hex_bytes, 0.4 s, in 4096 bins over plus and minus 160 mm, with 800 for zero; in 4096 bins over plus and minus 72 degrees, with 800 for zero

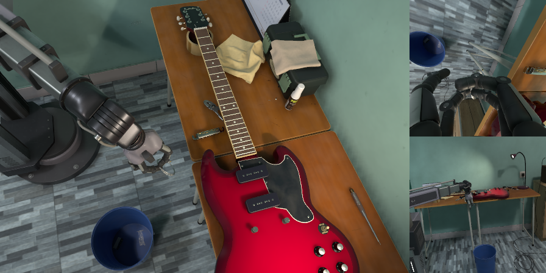R -71 756 300, 33 94 6, 78 -30 55, 22, tips 18 -58 146, 18 -21 106, -18 -6 135, -18 -14 147. Camera 1479, 6 89 44, 100 -7 0

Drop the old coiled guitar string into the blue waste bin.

7922916438D56F4755D59800800800800800800800800800800800800
